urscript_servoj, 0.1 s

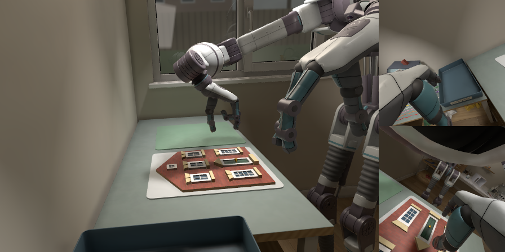R joints 73 24 -79 77 103 -104 -114, 592 -46 166, -2 1 -100, -98 19 3, 41, tips 21 16 154, 21 101 155, 9 54 92. L joints 32 59 -14 103 52 -73 19, 674 483 298, 2 0 -100, -100 0 -2, 119, tips 21 13 152, 30 -130 154, 6 -130 154. Torso joints 570. Base. Camera 977 780 418, -28 -92 -26, -95 30 -5
servoj([1.2666, 0.4184, -1.3713, 1.3510, 1.8038, -1.8076, -1.9919]) # right
rq_move(167) # right
set_thumb([0.021, 0.016, 0.154]) # right
set_index([0.021, 0.101, 0.155]) # right
set_middle([0.009, 0.054, 0.092]) # right
servoj([0.5646, 1.0219, -0.2494, 1.7951, 0.9095, -1.2782, 0.3370]) # left
rq_move(0) # left
set_thumb([0.021, 0.013, 0.152]) # left
set_index([0.030, -0.130, 0.154]) # left
set_middle([0.006, -0.130, 0.154]) # left
set_torso([0.570])
set_base([0.000, 0.000, 0.0000])

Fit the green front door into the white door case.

servoj([1.3096, 0.4080, -1.4011, 1.3085, 1.8355, -1.8120, -2.0165]) # right
rq_move(136) # right
set_thumb([0.021, 0.005, 0.154]) # right
set_index([0.021, 0.112, 0.155]) # right
set_middle([0.009, 0.055, 0.092]) # right
servoj([0.5651, 1.0226, -0.2485, 1.7966, 0.9097, -1.2787, 0.3378]) # left
set_base([0.000, 0.000, -0.0001])
